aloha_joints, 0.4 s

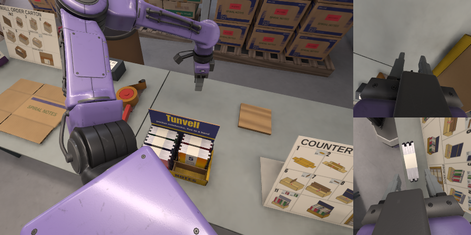R joints 94 65 85 91 -32 -112 -63, 492 -317 197, -20 28 -94, 81 58 0, 60. L joints 151 55 13 102 -40 -78 2, 480 400 197, 0 0 -100, -64 -77 0, 37. Torso joints 757. Base. Head 52 55. Camera 95 56 682, 35 45 -82, 78 -62 0
[2.636, 0.954, 0.232, 1.788, -0.700, -1.363, 0.033, 0.39, 1.642, 1.132, 1.480, 1.591, -0.558, -1.953, -1.101, 0.63, 0.757, 0.000, 0.000, 0.000, 0.902, 0.961]

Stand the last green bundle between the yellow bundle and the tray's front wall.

[2.635, 0.953, 0.233, 1.788, -0.700, -1.363, 0.033, 0.39, 1.576, 1.137, 1.455, 1.639, -0.656, -1.821, -1.152, 0.63, 0.757, 0.000, 0.000, 0.000, 0.901, 0.961]
